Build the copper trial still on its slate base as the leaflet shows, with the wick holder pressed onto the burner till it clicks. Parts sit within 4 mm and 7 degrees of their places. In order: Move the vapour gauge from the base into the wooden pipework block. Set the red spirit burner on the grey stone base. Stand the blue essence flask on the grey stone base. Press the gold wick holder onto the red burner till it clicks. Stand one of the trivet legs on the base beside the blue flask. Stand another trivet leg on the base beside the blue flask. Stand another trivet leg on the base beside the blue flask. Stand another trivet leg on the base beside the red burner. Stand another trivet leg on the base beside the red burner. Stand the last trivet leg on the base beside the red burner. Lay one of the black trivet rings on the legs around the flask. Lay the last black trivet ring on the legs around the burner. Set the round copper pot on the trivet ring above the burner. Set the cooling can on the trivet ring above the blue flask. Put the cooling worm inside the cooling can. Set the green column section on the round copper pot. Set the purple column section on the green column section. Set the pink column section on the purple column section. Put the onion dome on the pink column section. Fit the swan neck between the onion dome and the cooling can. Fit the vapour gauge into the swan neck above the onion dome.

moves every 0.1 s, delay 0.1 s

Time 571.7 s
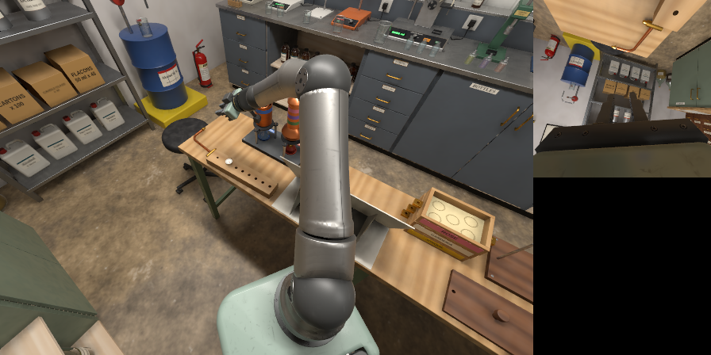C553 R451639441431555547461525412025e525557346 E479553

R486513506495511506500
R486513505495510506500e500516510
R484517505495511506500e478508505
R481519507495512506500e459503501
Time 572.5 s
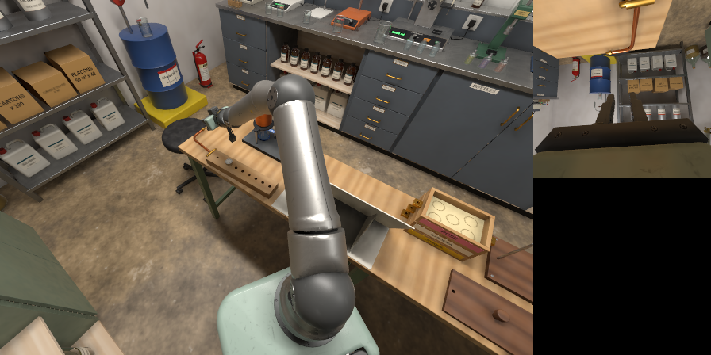C553 R433656447439550561431504427025e510570353 E479553

R467538513e472546511
R468539514e476551509
R470541514e480557508
R472541513
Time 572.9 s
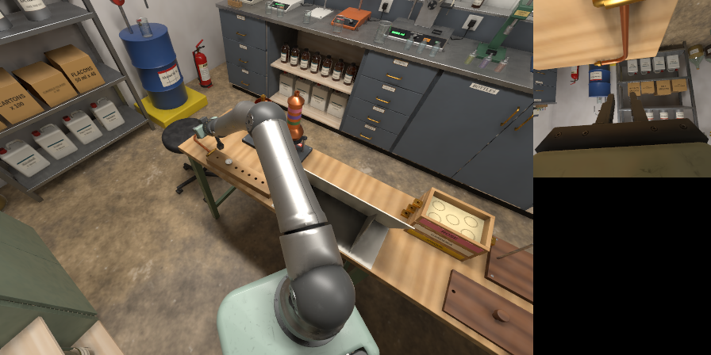C553 R418672453439550561430504428025e498590358 E479553

R481537510
R490530506
R497516504
R500506503
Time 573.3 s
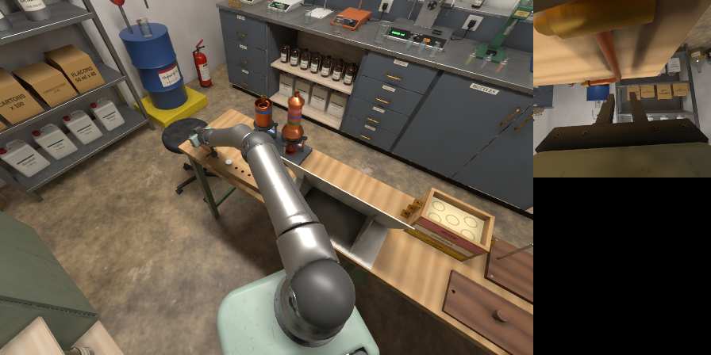C553 R409689457439551562430504428025e494614359 E479553

hold
hold
hold
hold
R501507500500499500500
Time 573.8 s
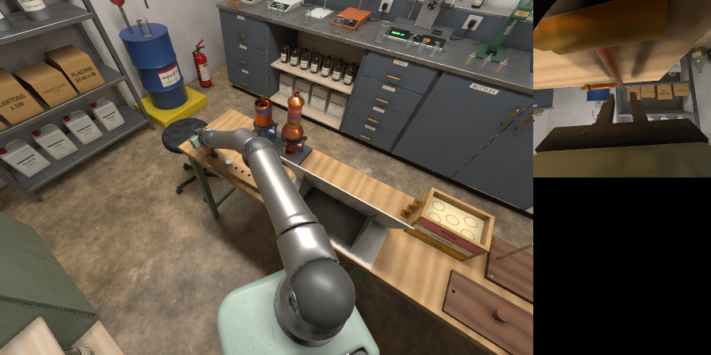C553 R409690458440550562430504429025e494617359 E479553

R502514501
R503516502
R500511500
R500507500
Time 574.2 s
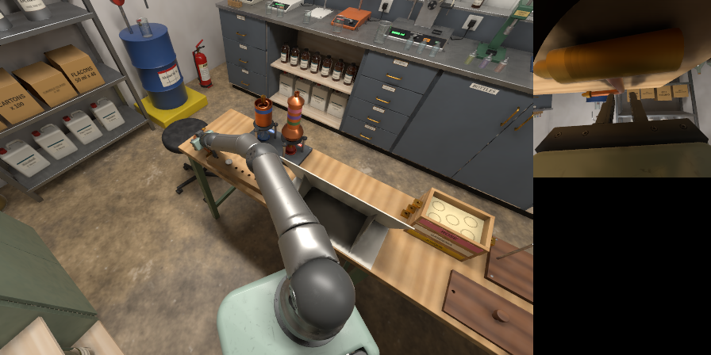C553 R410695458439550561431504428025e497626359 E479553

hold
hold
hold
R500500500499500501474
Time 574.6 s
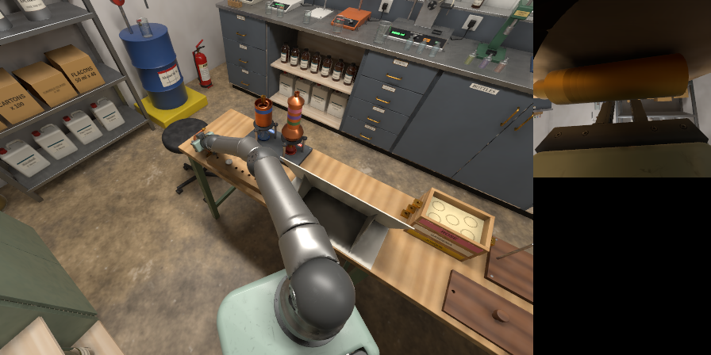C553 R410697458439550561431504428025e497627359 E479553

hold
R501500500500500500500
hold
hold
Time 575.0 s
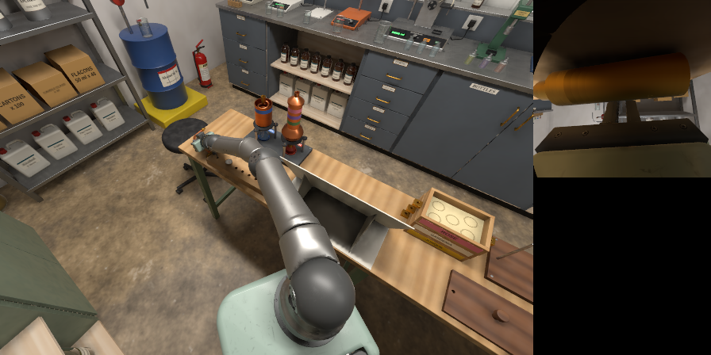C553 R410697458439550561431503428011e498628359 E479553

hold
R500486500
R501471500
R505457500
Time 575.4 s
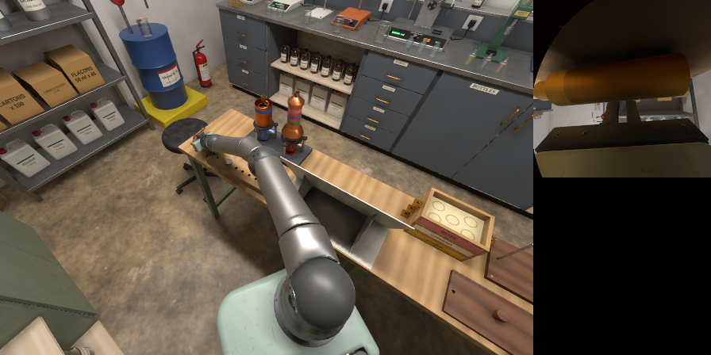C553 R410695458438550561431503428011e498625360 E479553

R510451500
R514447501
R517448501
R520450500
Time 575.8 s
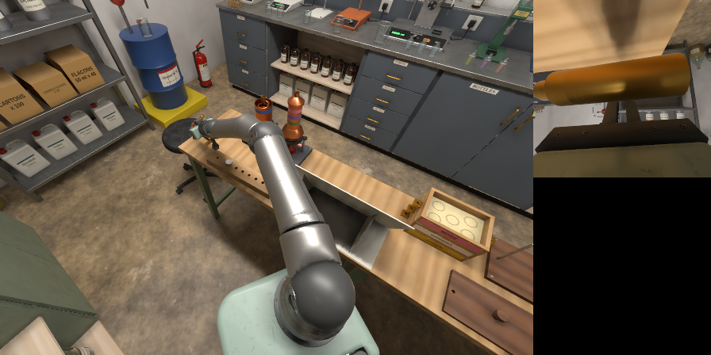C553 R414674458439550561431503428011e501602361 E479553

R522452499498499501500
R524456499494500504500
R526459501491500507500e554507505
R526459500488500510500e549512503
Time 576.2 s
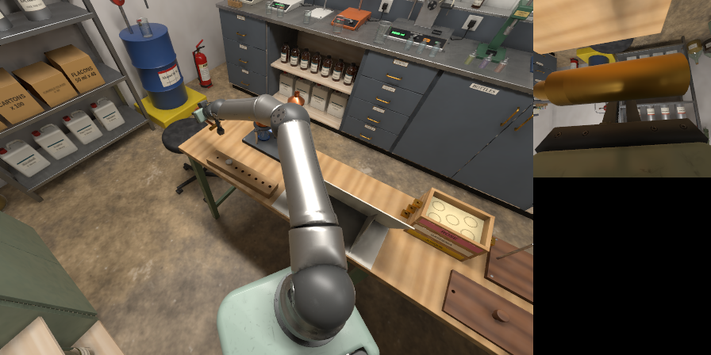C553 R423653458438551559430498428011e518591361 E479553

R528459499486500512500e544513501
R530461499485499512500e537512499
R530464500485499512500
R530467500485500512500
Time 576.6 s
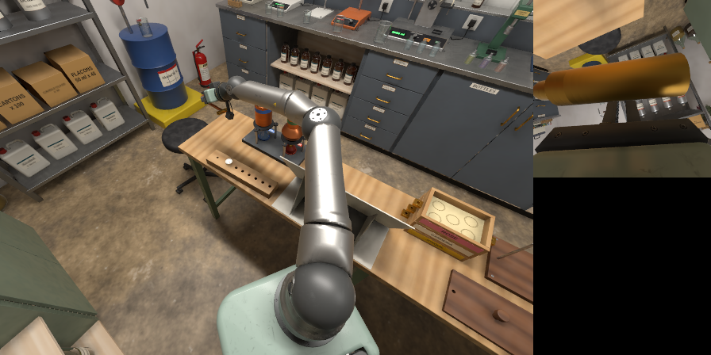C553 R437633458428551547433470432011e540596362 E479553

R530469500485501512500
R529471500485500512500
R529472499485500511500
R530474499485500511500
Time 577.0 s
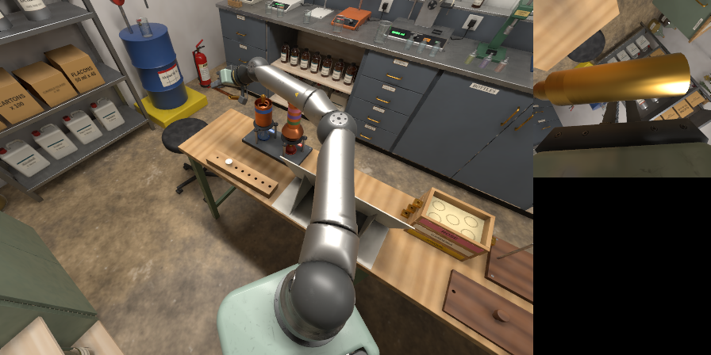C553 R450619458419547536441444442011e548597360 E479553

R531474500485500512500e510509499
R531475500485500512500e507511501
R532477500485500511500e505509500
R534477500485500511500e504508499
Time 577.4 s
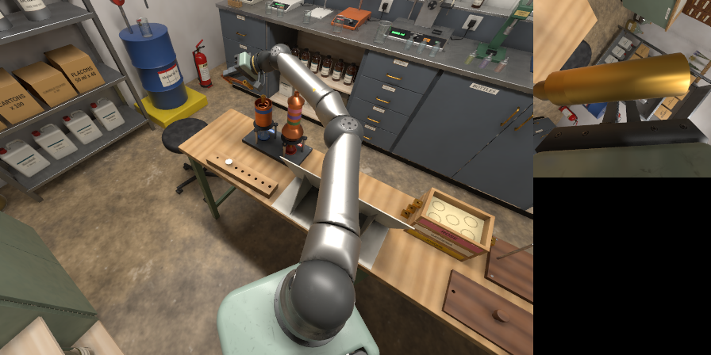C553 R462609457413540527451425456011e551600360 E479553

R535479500485500512500e503509500
R537481500485500512500e502506500
R540483500485500511500e500504500
R543487501485500511500e499504499
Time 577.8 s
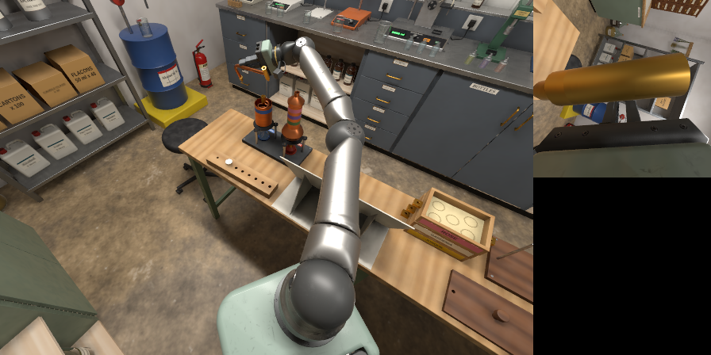C553 R478600457406529519466409475011e552604360 E479553

R546495501485500511500e498503500
R543510501486500511500e500507499
R536525501487500510500e501516501
R524530501490500508500e499521500
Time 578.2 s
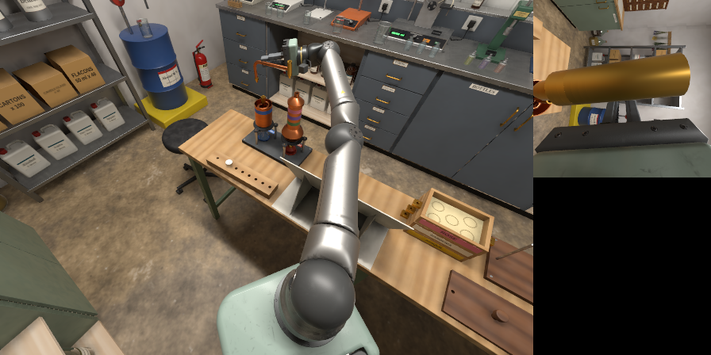C553 R498599457402517515482402496011e553606360 E479553

R510528500493500505500
R502519499496500502500
hold
hold
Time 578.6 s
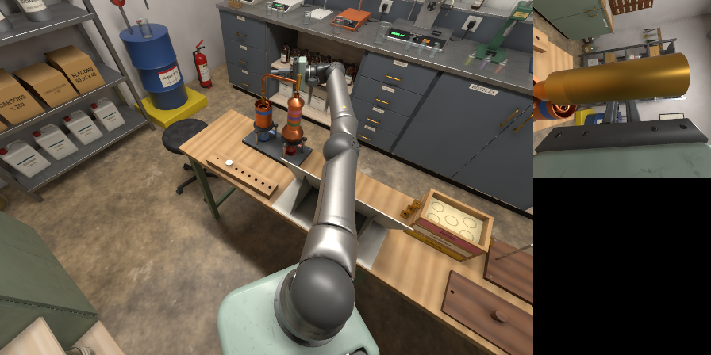C553 R504611457401510513491401508011e553615360 E479553

hold
hold
R499500500
hold
hold
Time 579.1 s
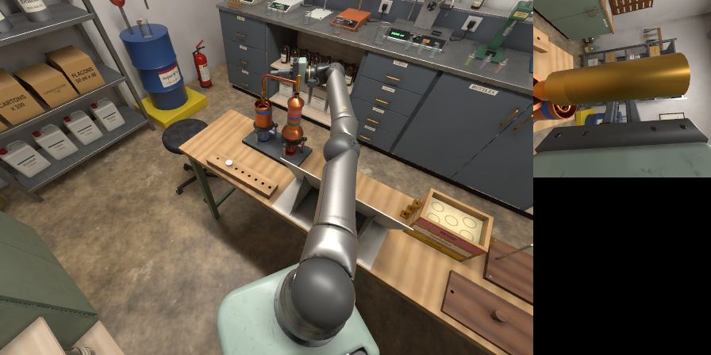C553 R504611457401510513491401508011e553615360 E479553

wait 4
R500501500
R501503501499501499500
R501505501499501498500
R500505500
R500505500
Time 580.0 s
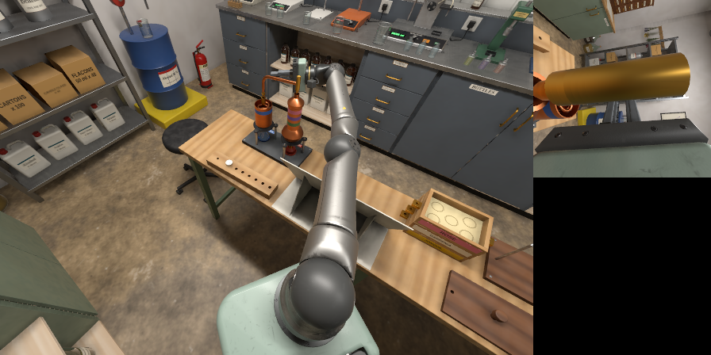C553 R504613458402511514490401509011e554616360 E479553

R500505500
R500505500
R500505500
R501504500
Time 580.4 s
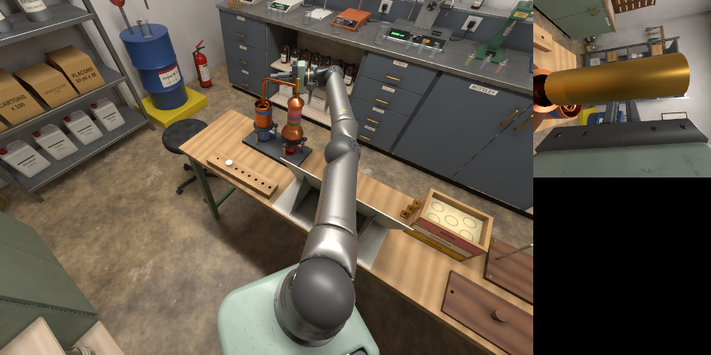C553 R504615458402512514490401509011e554618360 E479553

hold
hold
R500501500500500500510
hold
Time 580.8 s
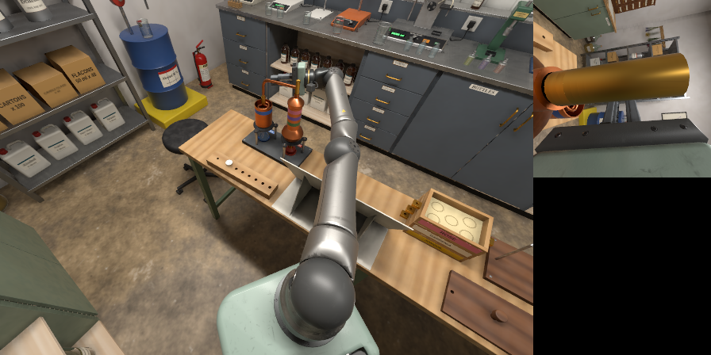C553 R504616458402511514490401509011e554618360 E479553

R500500500
hold
hold
hold
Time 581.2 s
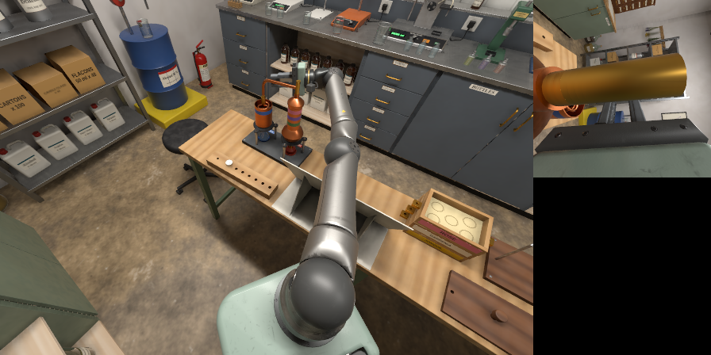C553 R504616458402511514490401509021e554618360 E479553

R512499498
R521497498500501499500
R515495504501503497500
R501494511503505495500
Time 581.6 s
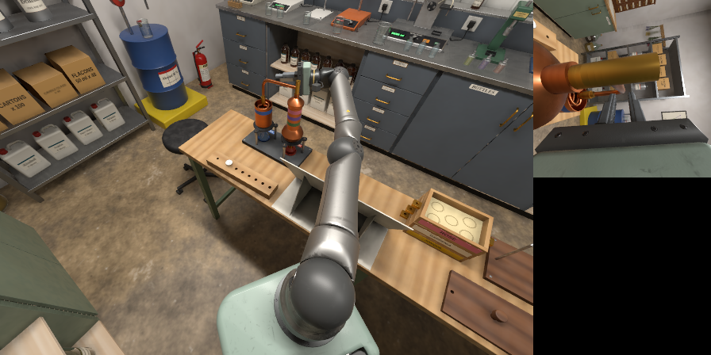C553 R510615457402512516489401509021e556617359 E479553

R491488516506507491500
R487482518508508488500
R482477513509507486500
R477476506509505484500
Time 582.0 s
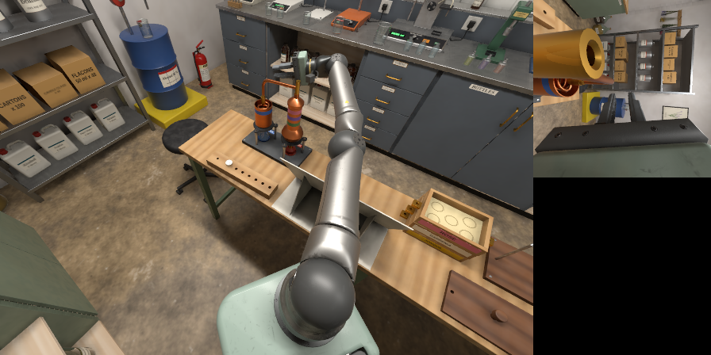C553 R506609464407525527475403501021e556611359 E479553

R473479497510504484500
R468485490511503484525
R466497485511503485500
R464508481511503486500
